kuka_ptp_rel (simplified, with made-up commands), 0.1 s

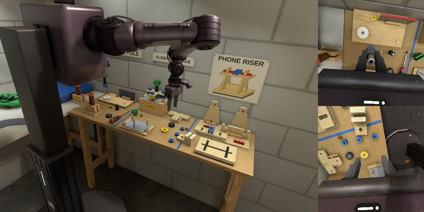R joints 107 64 -126 115 -68 -3 -129, 402 -299 211, 0 0 -100, -100 5 0, 50. L joints 94 68 -107 110 -68 -15 140, 481 322 235, 25 4 -97, 17 -98 0, 18. Torso joints 870. Base. Camera -395 -715 649, 76 48 -44, 55 -83 5

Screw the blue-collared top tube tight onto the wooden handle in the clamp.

R: PTP_REL {A1 -0.18, A2 -0.10, A3 -0.07, A4 -0.14, A5 0.20, A6 -0.09, A7 -0.05}
L: PTP_REL {A1 0.47, A2 -0.19, A3 0.48, A4 4.34, A5 -2.37, A6 -0.91, A7 4.91}
L: GRIP(0.0)
SET_torso({t1 1.3})
